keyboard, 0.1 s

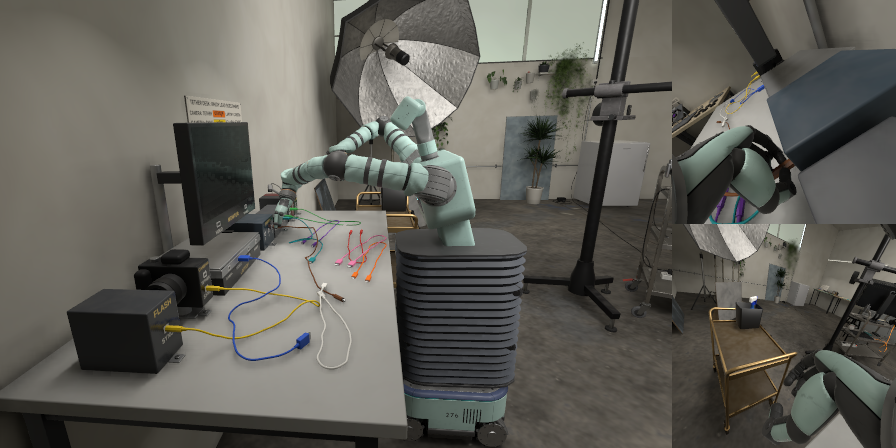R 45 281 1779, -24 87 44, 88 0 48, 16, tips 14 20 91, 14 59 92, 6 37 62. L -229 375 1282, -24 97 0, -1 0 100, 0, tips 13 -34 90, 15 -52 91, 5 -38 53. Base. Camera 423, -1 27 96, 100 2 0

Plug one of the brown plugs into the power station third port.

L> d4 s1
